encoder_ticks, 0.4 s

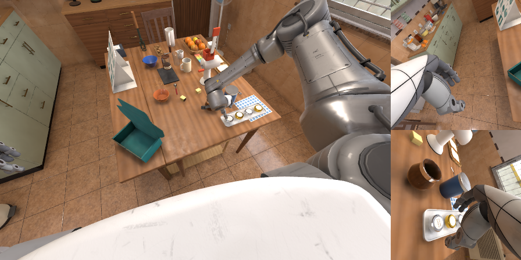R joints 88 47 -122 98 -128 75 -68, 570 -336 126, -15 -37 -92, 86 -51 6, 70, tips 12 8 133, 25 94 135, 6 94 135, -11 43 72. L joints 91 123 -90 143 -113 74 -95, 361 440 387, 0 -1 -100, -77 -64 0, 43, tips 14 -21 134, 25 -80 135, 7 -80 135, -11 -81 132. Torso joints 819. Base. Head -15 58. Camera 121 -16 743, 51 -14 -85, -26 -97 0
3050,2580,657,3167,587,2897,1272,70,12,8,133,25,94,135,6,94,135,-11,43,72,3083,3443,1028,3681,765,2892,972,43,14,-21,134,25,-80,135,7,-80,135,-11,-81,132,819,0,0,2048,1878,2710

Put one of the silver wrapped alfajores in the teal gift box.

2963,2559,644,3064,528,2828,1273,72,11,8,133,25,94,135,6,94,135,-11,43,71,3083,3444,1028,3681,765,2891,971,43,14,-21,134,25,-81,135,6,-81,135,-11,-81,132,819,0,0,2048,1879,2710
